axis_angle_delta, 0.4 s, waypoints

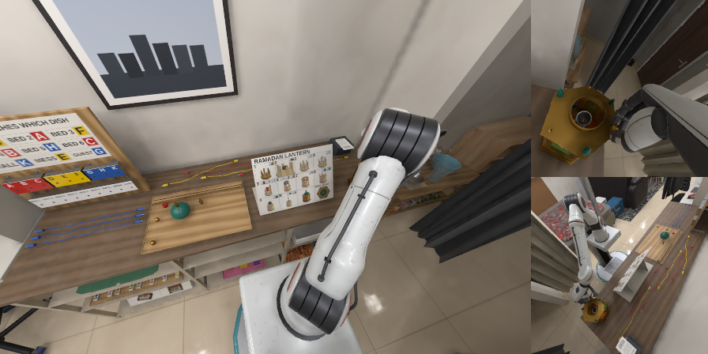R 424 -550 950, 0 0 -100, -42 -91 0, 9, tips 23 52 177, 34 85 179, 10 80 177, -14 58 88, -31 58 79. Base. Head -15 48. Camera 17 134 1597, 65 -17 -74, -26 -97 0

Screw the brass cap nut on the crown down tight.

position: 0.1 0.0 0.0; rotation: -0.19 -0.17 0.97 0.6; gripper: 0.0; thumb: 0.8 1.0 -0.3; index: -0.8 -0.3 -0.2; middle: -0.4 -0.9 0.0; ring: 0.0 -0.1 0.0; little: 0.0 0.0 0.0
base: 0.0 0.0 0.0
head: -0.1 0.0
